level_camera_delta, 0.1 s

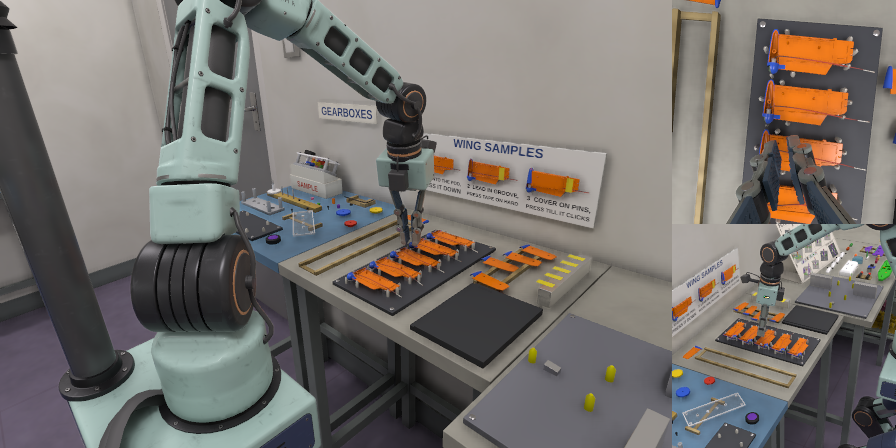R 129 367 808, 8 98 15, 88 0 -48, 11. Base. Camera 423, -3 38 92, 100 7 0

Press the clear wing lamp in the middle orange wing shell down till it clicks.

R493499509502518498500 B500500500
